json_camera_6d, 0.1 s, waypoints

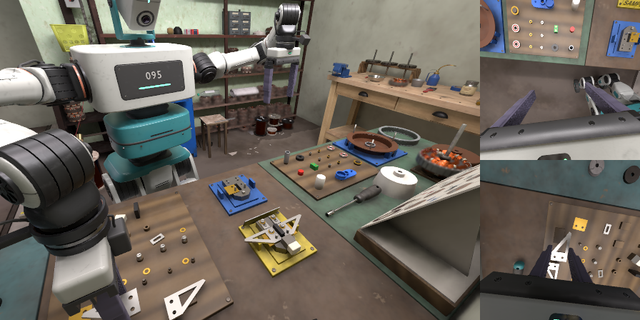R -190 228 346, -2 86 52, -51 -45 73, 40. L 148 -241 839, -2 85 52, -74 34 -59, 128. Base. Camera 444, 2 -85 -52
{"right": {"position": [-0.190, 0.228, 0.346], "rotation": [-0.860, 0.251, -0.444, -0.509, -0.453, 0.732], "gripper": 0.040}, "left": {"position": [0.148, -0.241, 0.839], "rotation": [0.677, 0.396, -0.621, -0.736, 0.336, -0.588], "gripper": 0.128}, "base": [0.000, 0.000, 0.000]}

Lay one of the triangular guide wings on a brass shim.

{"right": {"position": [-0.156, 0.180, 0.407], "rotation": [-0.859, 0.246, -0.448, -0.511, -0.458, 0.728], "gripper": 0.001}, "left": {"position": [0.149, -0.241, 0.839], "rotation": [0.677, 0.396, -0.621, -0.736, 0.336, -0.588], "gripper": 0.128}, "base": [-0.001, 0.000, 0.000]}
